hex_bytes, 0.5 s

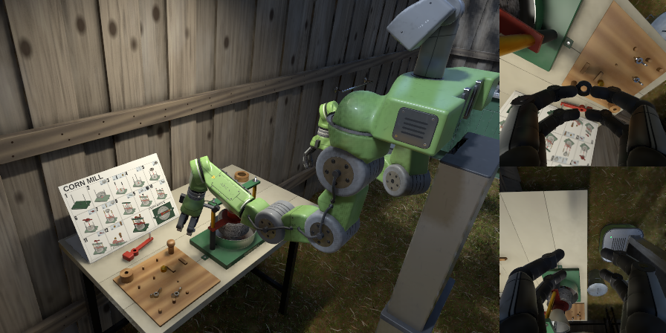R 340 681 1345, -9 99 -11, 76 0 -65, 53, tips 18 -35 146, 18 35 146, -18 35 146, -18 -35 146. L -166 773 991, -21 98 6, -16 2 -99, 16, tips 19 17 131, 18 -15 132, -18 -11 130, -18 12 130. Base. Camera 932, 3 46 89, 100 -7 0

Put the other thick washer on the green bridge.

80080080080080080092A8008008008008008008008008008008008008336AE33A71B98D221FDC800800800800800800800800800800800800800800800
